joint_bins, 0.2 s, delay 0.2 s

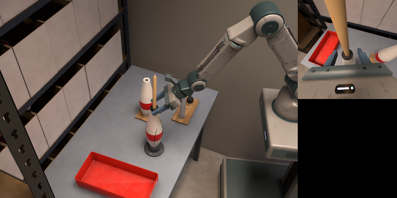R joints -14 31 -5 119 -6 -20 7, 656 104 304, 75 13 -65, 17 -98 0, 65. Torso joints 560. Base. Camera 531 1066 1325, 11 -70 -71, -99 -15 -1

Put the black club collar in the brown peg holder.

128 128 128 128 128 128 128 58 128 128 128 128
